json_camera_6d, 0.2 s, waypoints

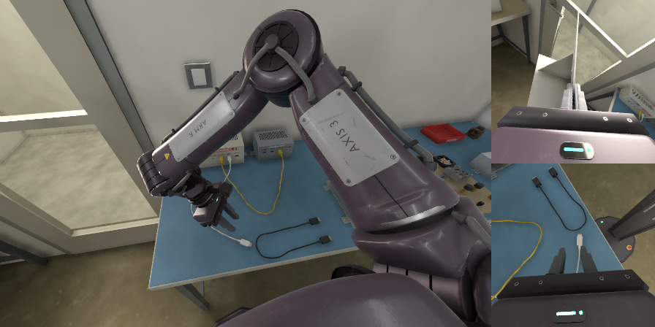R -38 171 542, 52 68 52, -24 70 -68, 29. L -676 131 177, -30 -8 95, 72 -67 18, 3. Base. Head -25 46. Camera 599, 0 -69 -72
{"right": {"position": [-0.038, 0.171, 0.542], "rotation": [0.822, -0.229, -0.521, -0.235, 0.696, -0.678], "gripper": 0.029}, "left": {"position": [-0.676, 0.131, 0.177], "rotation": [-0.624, -0.738, -0.259, 0.720, -0.671, 0.177], "gripper": 0.003}, "base": [0.000, 0.000, 0.000], "head": [-0.435, 0.802]}

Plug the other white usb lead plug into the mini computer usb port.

{"right": {"position": [-0.028, 0.205, 0.552], "rotation": [0.780, -0.204, -0.591, -0.328, 0.672, -0.664], "gripper": 0.029}, "left": {"position": [-0.676, 0.131, 0.176], "rotation": [-0.622, -0.741, -0.252, 0.727, -0.666, 0.167], "gripper": 0.000}, "base": [0.000, 0.000, 0.001], "head": [-0.435, 0.802]}
